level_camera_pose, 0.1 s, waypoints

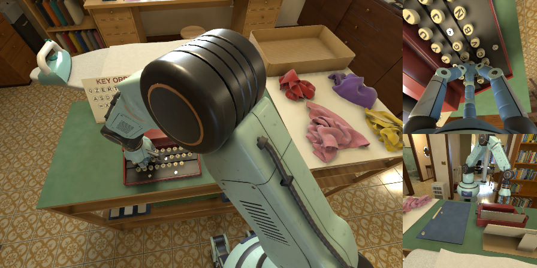R -213 629 310, -2 99 14, -78 7 -62, 0, tips 0 -7 147, 5 3 145, -7 4 147. Base. Head -8 56. Camera 1515, 0 83 56, 100 0 0
R447657327498599514422507438000t500500500i500500500m500500500 B500500500 E500500

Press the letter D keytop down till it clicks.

R449647330498599512421506438022t500488500i512507502m490506500 B499500500 E500499
